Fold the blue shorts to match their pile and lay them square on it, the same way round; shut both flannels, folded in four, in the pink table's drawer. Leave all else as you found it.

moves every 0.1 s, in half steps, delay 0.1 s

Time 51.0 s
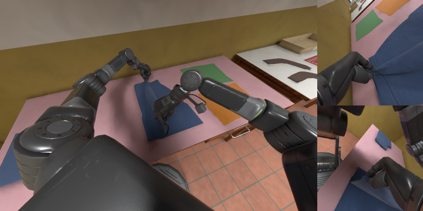C553 R504609311500600499405500470000t514538624i521551626m506551627r487547622l472549609e586567276 L473631414499600500409499458001t516465625i522449626m504449625r487453622l472451610e423579333 E532552

hold
hold
hold
L506498498
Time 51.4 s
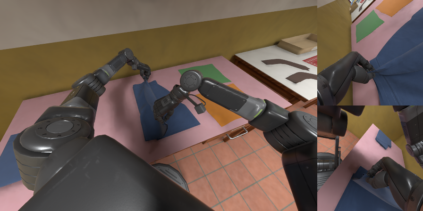C553 R505609311501600500405500470000t514538624i521551626m506551627r487547622l472549609e589567277 L474631414500600500409500458001t516465625i522449626m504449625r487453622l472451610e426579334 E532552

hold
hold
hold
hold
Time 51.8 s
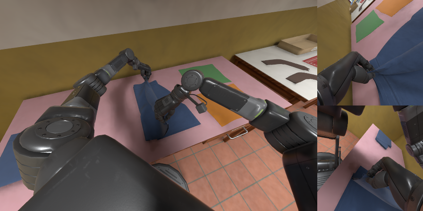C553 R505609312500600499405500470000t514538624i521551626m506551627r487547622l472549609e588568276 L474631414499600500409499458001t516465625i522449626m504449625r487453622l472451610e425579334 E532552

hold
hold
hold
hold
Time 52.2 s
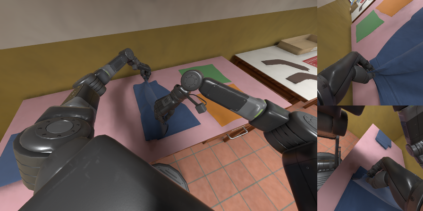C553 R505609312500600500405500470000t514538624i521551626m506551627r487547622l472549609e589568277 L474631414500600500409500458001t516465625i522449626m504449625r487453622l472451610e426580334 E532552

hold
R506500498
R512502499 L502496498
R522506503 L504498498
